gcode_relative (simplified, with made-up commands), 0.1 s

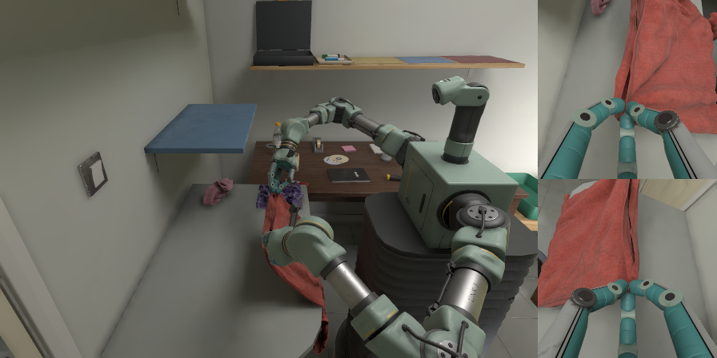R 527 -129 990, 25 70 -67, 94 -34 0, 2, tips 0 -7 148, 7 6 148, -7 5 148. L 528 178 990, 35 -65 -67, -88 -47 0, 0, tips 0 5 148, 10 -6 149, -6 -3 149. Base. Camera 496 806 1543, 5 -88 -48, -100 -5 -2

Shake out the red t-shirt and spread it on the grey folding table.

T1 G91 G1 X2.0 Y0.5 Z-5.2 A0.0 B0.1 C-0.5 S33.7
T2 G91 G1 X2.6 Y-0.2 Z-5.4 A0.0 B0.0 C0.0 S41.6
